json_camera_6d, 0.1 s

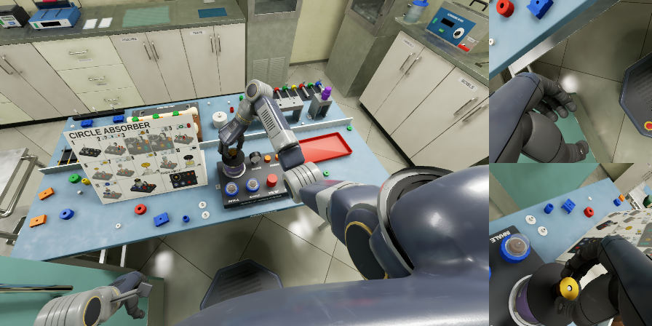R -43 -41 717, 0 55 84, -84 45 -29, 23, tips 16 28 124, 24 65 125, 6 66 125, -10 42 56, -22 42 51. L -279 382 519, 15 86 49, 28 44 -85, 40, tips 15 -19 124, 21 -74 125, 4 -74 126, -12 -75 122, -27 -77 109. Base. Head -18 56. Camera 738, 0 -55 -83
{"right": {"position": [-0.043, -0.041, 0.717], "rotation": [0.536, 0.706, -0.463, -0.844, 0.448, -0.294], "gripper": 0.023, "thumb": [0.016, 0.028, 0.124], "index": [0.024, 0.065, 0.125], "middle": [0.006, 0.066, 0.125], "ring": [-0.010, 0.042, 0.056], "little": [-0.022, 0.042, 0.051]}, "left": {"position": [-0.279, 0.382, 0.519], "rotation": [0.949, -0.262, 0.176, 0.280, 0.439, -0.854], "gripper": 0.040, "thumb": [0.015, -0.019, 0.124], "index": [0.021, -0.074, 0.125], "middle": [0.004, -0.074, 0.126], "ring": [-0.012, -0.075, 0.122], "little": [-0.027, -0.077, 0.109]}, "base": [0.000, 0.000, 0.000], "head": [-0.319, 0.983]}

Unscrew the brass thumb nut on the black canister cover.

{"right": {"position": [-0.044, -0.042, 0.717], "rotation": [0.718, 0.578, -0.388, -0.696, 0.597, -0.400], "gripper": 0.009, "thumb": [0.016, 0.030, 0.124], "index": [0.024, 0.064, 0.125], "middle": [0.006, 0.065, 0.125], "ring": [-0.010, 0.042, 0.057], "little": [-0.021, 0.041, 0.051]}, "left": {"position": [-0.279, 0.382, 0.520], "rotation": [0.949, -0.263, 0.175, 0.279, 0.440, -0.854], "gripper": 0.040, "thumb": [0.015, -0.019, 0.125], "index": [0.021, -0.074, 0.126], "middle": [0.004, -0.074, 0.126], "ring": [-0.012, -0.075, 0.122], "little": [-0.027, -0.077, 0.109]}, "base": [0.000, 0.000, 0.000], "head": [-0.319, 0.982]}
